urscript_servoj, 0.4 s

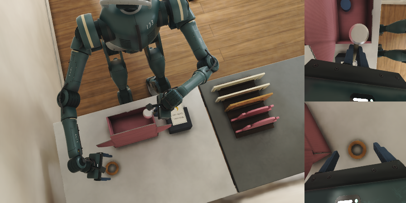R joints 68 35 -50 40 -92 84 -74, 631 -326 74, 17 48 -86, 94 -34 -1, 98. L joints 73 13 -58 86 -99 100 -39, 470 -23 182, -7 -33 -94, -96 27 -2, 12. Torso joints 362. Base. Camera 787 -150 1381, -30 10 -95, 32 95 0
servoj([1.1836, 0.6175, -0.8661, 0.6948, -1.6121, 1.4612, -1.2875]) # right
rq_move(29) # right
servoj([1.2657, 0.2220, -1.0090, 1.4968, -1.7235, 1.7421, -0.6732]) # left
rq_move(228) # left
set_torso([0.362])
set_base([0.000, 0.000, 0.0000])

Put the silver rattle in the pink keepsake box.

servoj([1.1808, 0.6209, -0.8660, 0.7071, -1.6142, 1.4577, -1.2767]) # right
servoj([1.2306, 0.0428, -1.1216, 1.3852, -1.8055, 1.6325, -0.6628]) # left
rq_move(237) # left
set_base([0.000, 0.000, 0.0001])
